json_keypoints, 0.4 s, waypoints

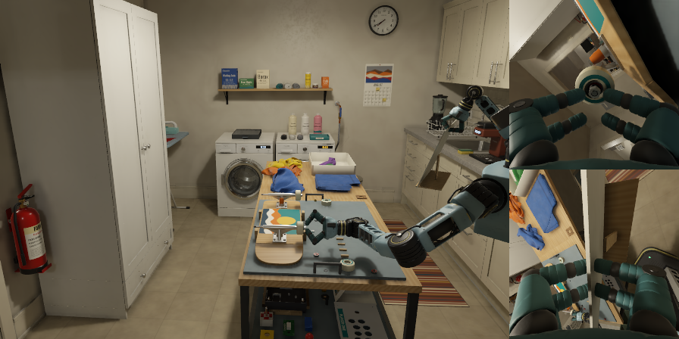R 483 -418 410, 42 13 -90, -86 -27 -44, 0, tips 19 -7 107, 19 5 107, -19 6 107, -19 -7 108. L 596 478 118, 71 71 0, -44 43 -79, 19, tips 19 18 109, 19 -18 109, -19 -17 109, -19 17 109. Base. Camera -370 1493 738, 75 -60 -26, -63 -78 -1
{"right": {"points": [433.5, -433.2, 518.5, 492.0, -415.0, 414.8, 474.8, -420.4, 406.1], "thumb": [18.6, -7.3, 107.1], "index": [18.6, 5.5, 107.4], "middle": [-18.6, 5.7, 107.4], "ring": [-18.6, -6.9, 107.8]}, "left": {"points": [511.5, 392.6, 118.3, 587.5, 486.3, 102.8, 604.7, 469.2, 133.7], "thumb": [18.6, 17.8, 109.0], "index": [18.6, -17.7, 109.0], "middle": [-18.6, -17.0, 108.8], "ring": [-18.6, 17.3, 109.1]}, "base": [0.0, 0.0, 0.000]}

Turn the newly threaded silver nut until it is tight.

{"right": {"points": [432.9, -433.1, 519.3, 491.6, -414.9, 415.8, 474.5, -420.3, 407.0], "thumb": [18.6, 2.6, 98.1], "index": [18.6, -7.5, 96.6], "middle": [-18.6, -7.3, 96.3], "ring": [-18.6, 9.1, 90.3]}, "left": {"points": [509.1, 394.7, 98.5, 599.2, 474.5, 81.4, 587.6, 485.5, 117.4], "thumb": [18.6, 17.7, 109.0], "index": [18.6, -17.9, 108.9], "middle": [-18.6, -17.2, 108.9], "ring": [-18.6, 17.5, 109.2]}, "base": [-0.1, 0.0, 0.000]}
